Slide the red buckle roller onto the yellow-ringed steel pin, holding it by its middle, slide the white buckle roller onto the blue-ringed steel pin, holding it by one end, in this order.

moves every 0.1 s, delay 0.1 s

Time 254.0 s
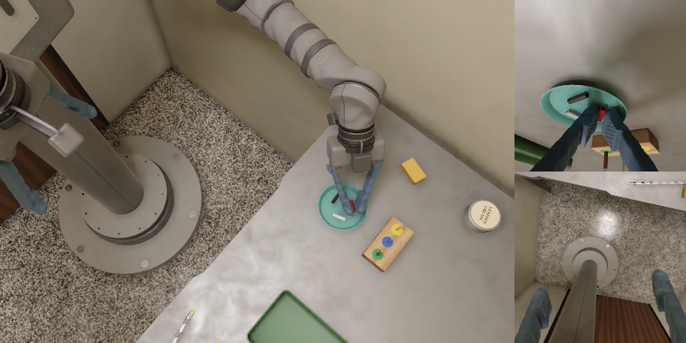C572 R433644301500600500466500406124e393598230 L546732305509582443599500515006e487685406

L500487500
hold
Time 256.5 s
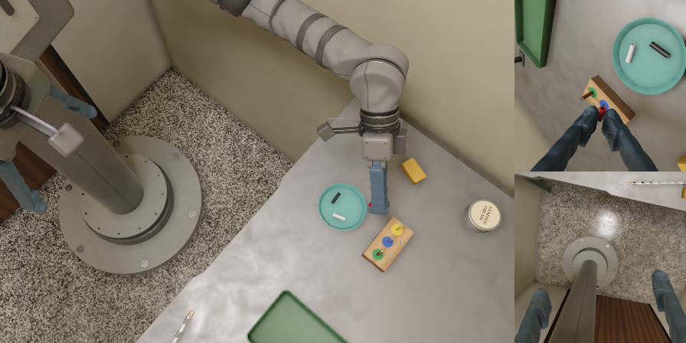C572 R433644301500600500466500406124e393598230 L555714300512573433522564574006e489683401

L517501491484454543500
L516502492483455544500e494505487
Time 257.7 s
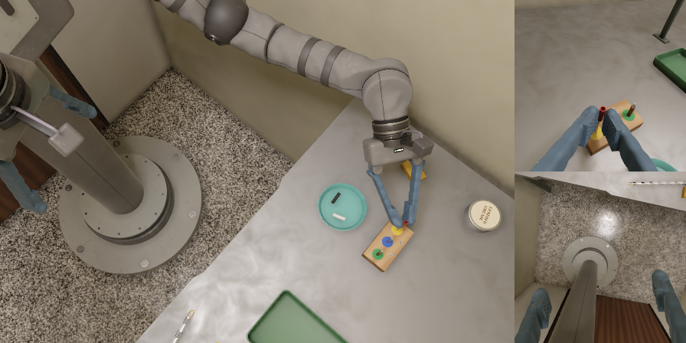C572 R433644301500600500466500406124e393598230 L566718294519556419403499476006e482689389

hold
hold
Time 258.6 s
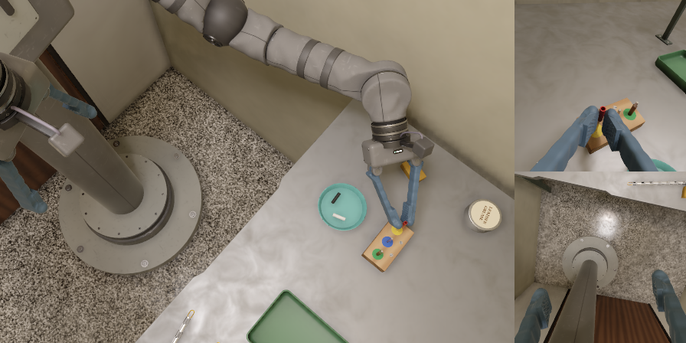C572 R433644301500600500466500406124e393598230 L566720294519555419403497475006e481689389

L500508500
L500510500
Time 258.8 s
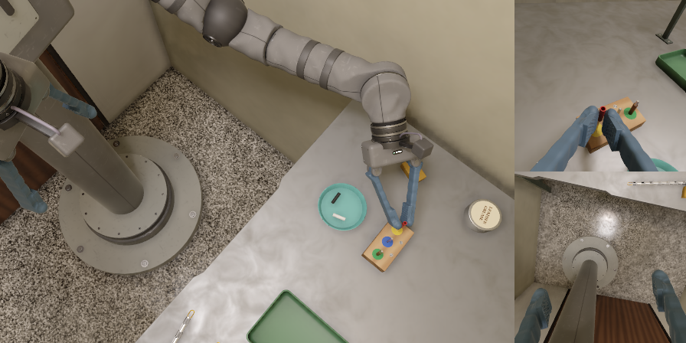C572 R433644301500600500466500406124e393598230 L566721294519555419403497475006e481690389

L500511500
L500511500
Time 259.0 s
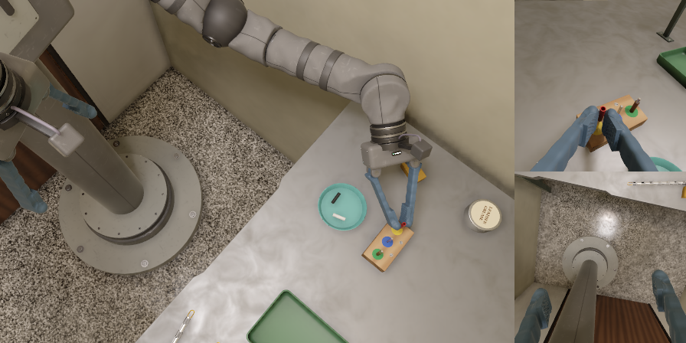C572 R433644301500600500466500406124e393598230 L566722294519555419403497475006e481690389

L500510500
L500508500
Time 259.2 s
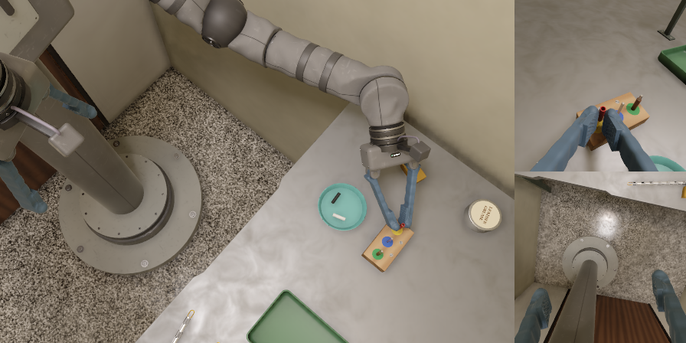C572 R433644301500600500466500406124e393598230 L566724294519555419403497475006e481690388

L500506500
hold
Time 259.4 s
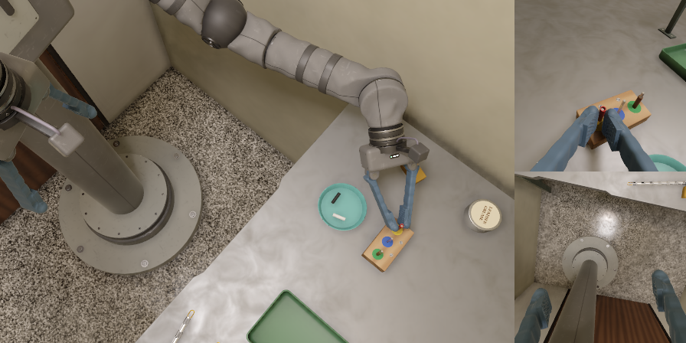C572 R433644301500600500466500406124e393598230 L566725294519555419403497475006e481690388

hold
hold
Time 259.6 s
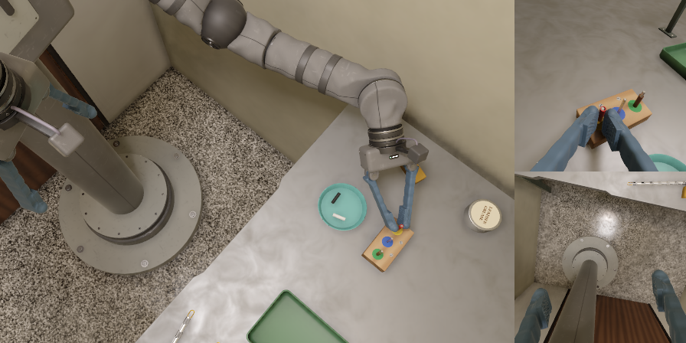C572 R433644301500600500466500406124e393598230 L566726294519555419403497475006e480690388

hold
L500500500500499501507
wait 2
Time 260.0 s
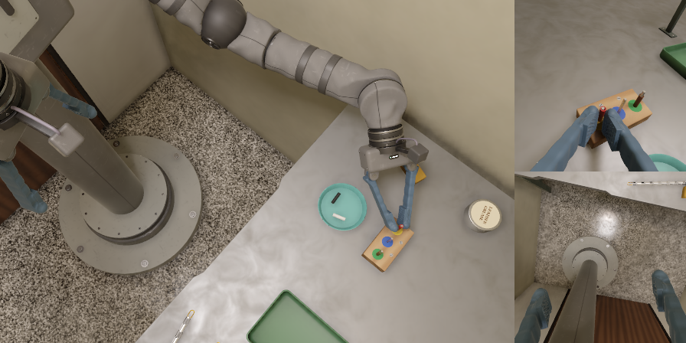C572 R433644301500600500466500406124e393598230 L566726294519555419403497475006e480690388

L500500500500500500500
hold
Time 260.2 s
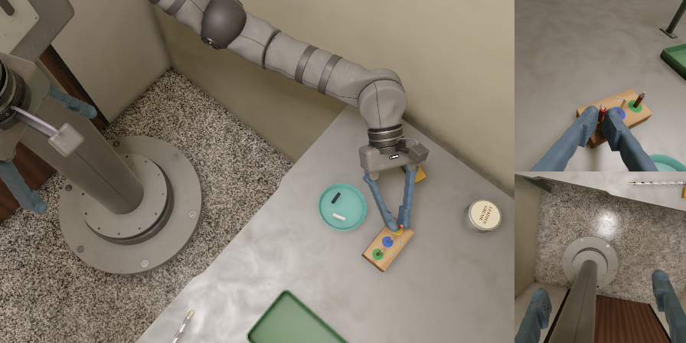C572 R433644301500600500466500406124e393598230 L566726294519556419403496474012e480690388

hold
L500498503
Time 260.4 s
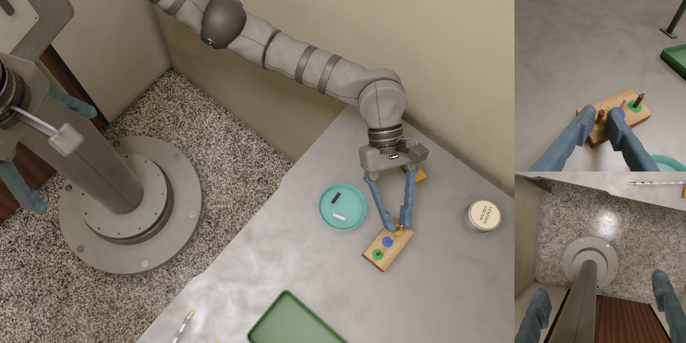C572 R433644301500600500466500406124e393598230 L566726294519556419403496474013e480690388

L499494508
L497485515501499500500
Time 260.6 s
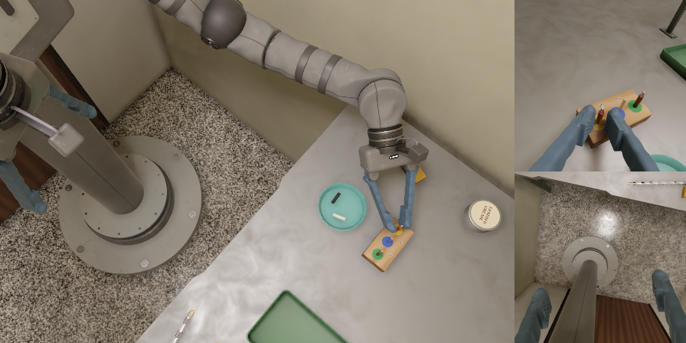C572 R433644301500600500466500406124e393598230 L566726294519556419403497474013e480690388

L496474521501496500500
L495465522502493501500e499508531
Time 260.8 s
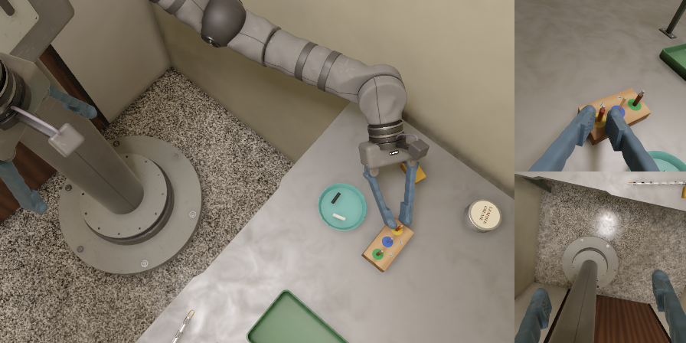C572 R433644301500600500466500406124e393598230 L566724297520556419403497474013e480691390

L496460519503492501500e505501533
L497466512502493501500e509495528
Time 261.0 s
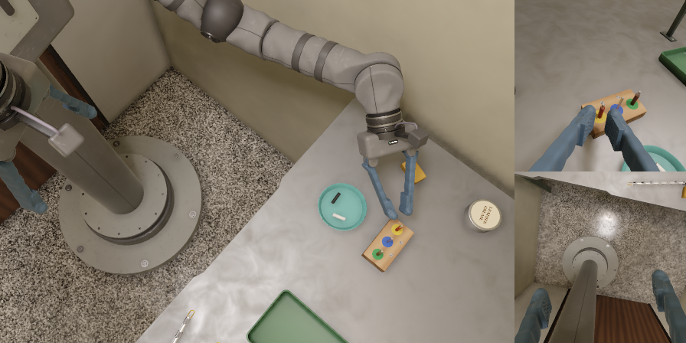C572 R433644301500600500466500406124e393598230 L565719301523557421405497470013e479693395

L498479506
hold
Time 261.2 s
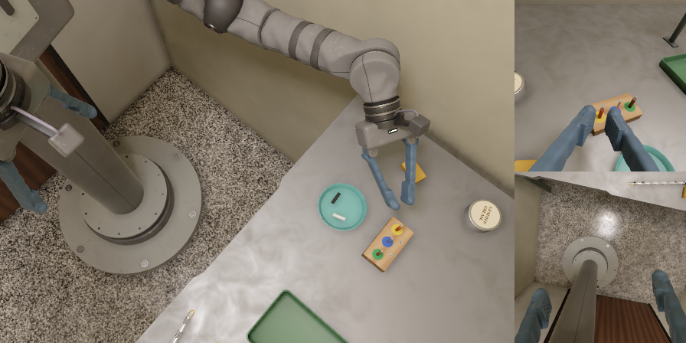C572 R433644301500600500466500406124e393598230 L565712303526558423406497466013e481693400

L499497500
hold
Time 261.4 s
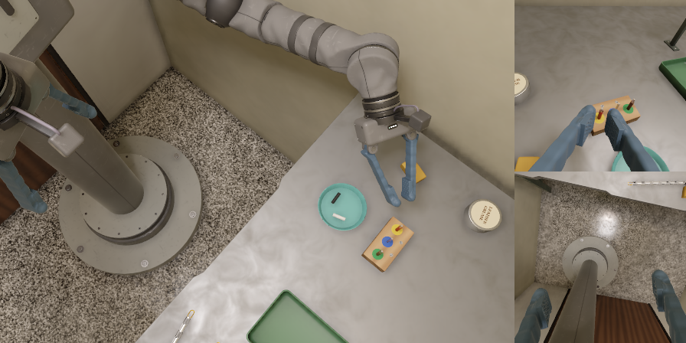C572 R433644301500600500466500406124e393598230 L564710304527558424407497464013e481692402

hold
hold
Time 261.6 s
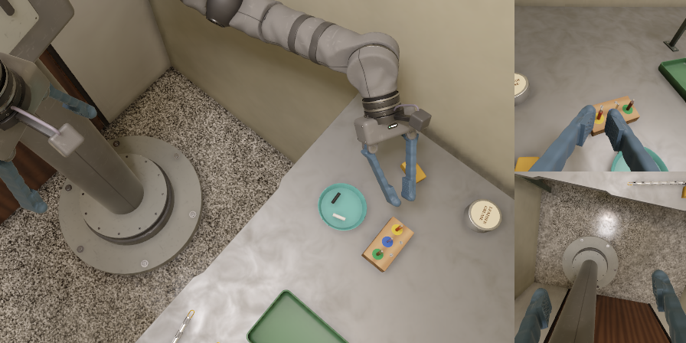C572 R433644301500600500466500406124e393598230 L564710304527558423407497464013e482692402

L499499499501501499500
L497497494502502497500
L494493488503505495500
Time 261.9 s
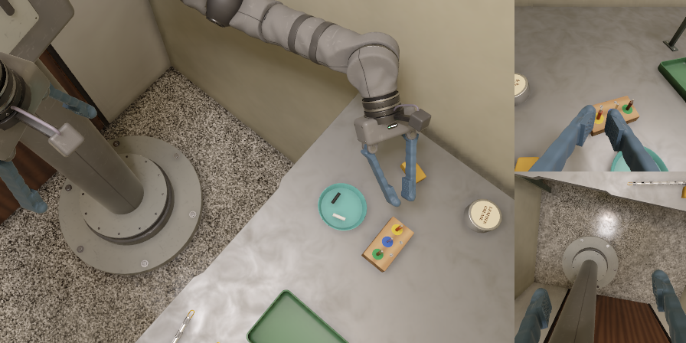C572 R433644301500600500466500406124e393598230 L564710303527558424406497465013e482692402

L490489480504508491500
L486485473506512488500e510487494
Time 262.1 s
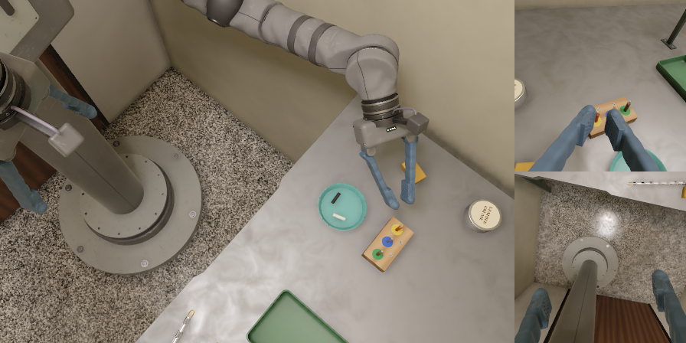C572 R433644301500600500466500406124e393598230 L563709301527559424405501468013e482692402

L480483468508515484500e513484493
L476481464510518481500e515480492
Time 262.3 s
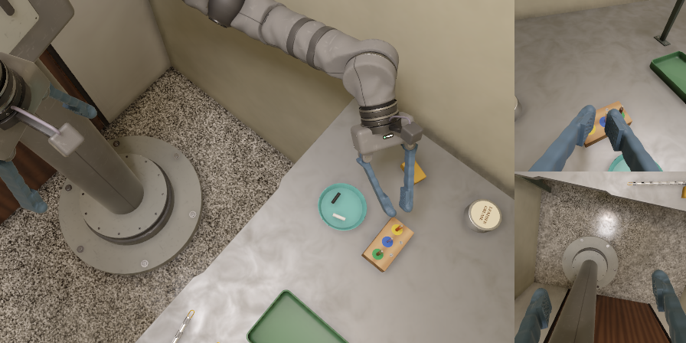C572 R433644301500600500466500406124e393598230 L560706297526560424404509474013e483690400

L471481461512520478500e516478490
L467482459514522476500e517474488
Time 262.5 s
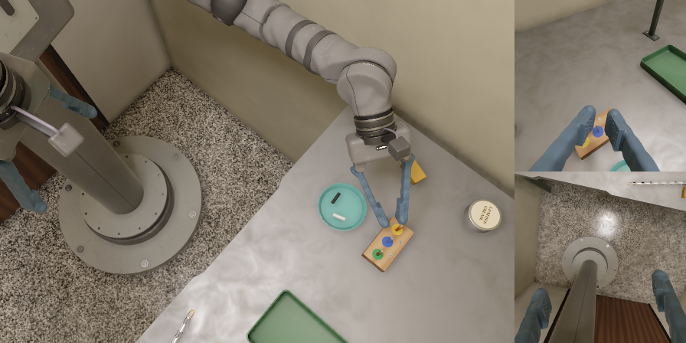C572 R433644301500600500466500406124e393598230 L556703290525561425403521485013e486687399

L463485459515525474500e517471488
L461488462517527472500e518469488
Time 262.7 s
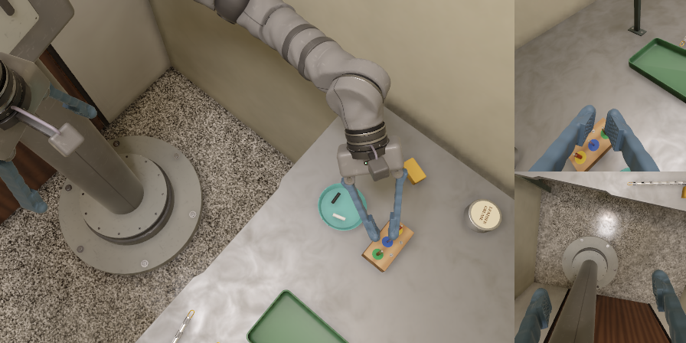C572 R433644301500600500466500406124e393598230 L551700284525564427407536500013e488683397

L461494467518528470500e518466489
L461499473520529469500e517464490
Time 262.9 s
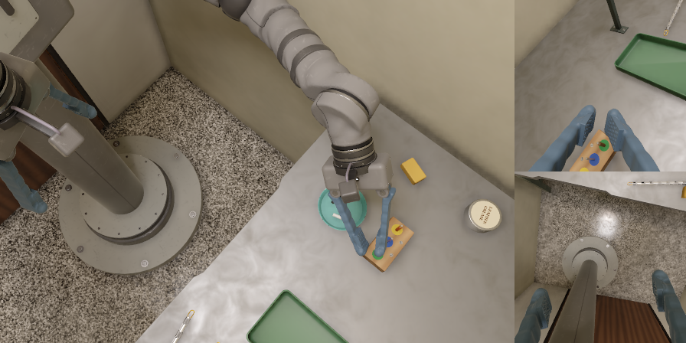C572 R433644301500600500466500406124e393598230 L544698277524567430415550518013e491678395

L464506480521529469500e517463491
L468512488522529469500e515462492
